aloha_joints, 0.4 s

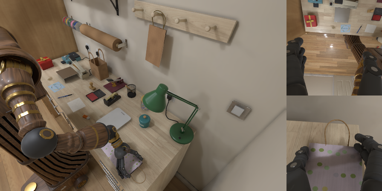R joints -43 75 98 15 -72 -150, 284 -744 60, 1 -77 -64, -99 -9 10, 103, tips 0 -69 147, 23 52 148, 0 52 148, -23 69 145. L joints 9 146 70 -37 115 -102, 339 516 765, 0 0 -100, 0 -100 0, 126, tips 0 76 145, 23 -74 147, 0 -74 147, -23 -74 147. Torso joints 926. Camera 90 -991 879, 54 51 -67, 70 -71 2
[0.164, 2.555, 1.228, -0.651, 2.011, -1.777, 1.00, 0.000, 0.076, 0.145, 0.023, -0.074, 0.147, 0.000, -0.074, 0.147, -0.023, -0.074, 0.147, -0.748, 1.307, 1.713, 0.269, -1.251, -2.620, 0.82, 0.000, -0.069, 0.147, 0.023, 0.052, 0.148, 0.000, 0.052, 0.148, -0.023, 0.069, 0.145, 0.926]

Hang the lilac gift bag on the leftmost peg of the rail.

[0.167, 2.555, 1.231, -0.651, 2.012, -1.776, 1.00, 0.000, 0.076, 0.145, 0.023, -0.074, 0.147, 0.000, -0.074, 0.147, -0.023, -0.074, 0.147, -0.861, 1.456, 1.749, 0.358, -1.225, -2.483, 0.65, 0.000, -0.054, 0.148, 0.023, 0.047, 0.148, 0.000, 0.047, 0.148, -0.023, 0.046, 0.148, 0.926]
